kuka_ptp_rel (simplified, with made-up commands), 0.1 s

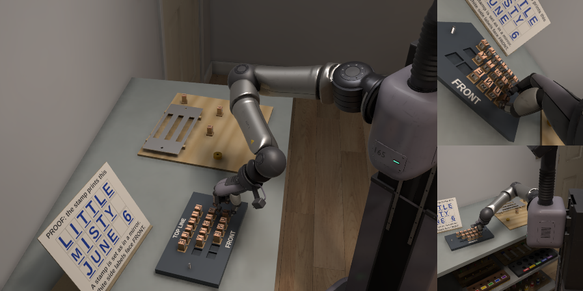R joints 71 66 92 131 -138 -104 120, 411 -232 44, 0 -1 -100, 54 -84 1, 4, tips 12 27 104, 13 50 105, 6 38 53, -8 36 47. Torso joints 792. Base. Camera 1001 448 935, -51 -61 -61, -77 64 0

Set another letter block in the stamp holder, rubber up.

PTP_REL {A1 0.03, A2 0.02, A3 -0.03, A4 0.08, A5 0.00, A6 -0.03, A7 0.05}
GRIP(0.0)
